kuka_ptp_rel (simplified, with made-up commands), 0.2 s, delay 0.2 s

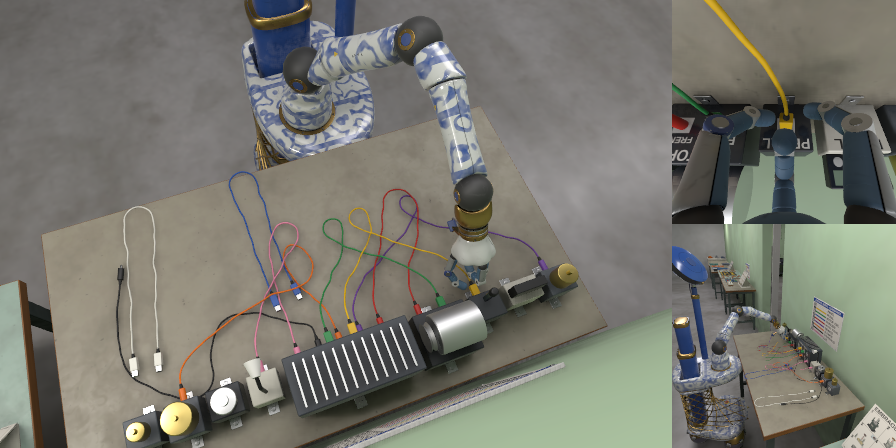R joints 128 -47 130 83 41 34 -66, 692 190 45, 55 -1 -83, 42 87 27, 34, tips 0 -20 141, 29 17 146, 18 -10 96. Torso joints 402. Base. Camera 861 -229 1086, -37 16 -92, 34 94 2

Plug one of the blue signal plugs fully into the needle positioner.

PTP_REL {A1 -3.23, A2 3.06, A3 -2.54, A4 2.55, A5 -1.69, A6 1.05, A7 0.80}
GRIP(34.1)
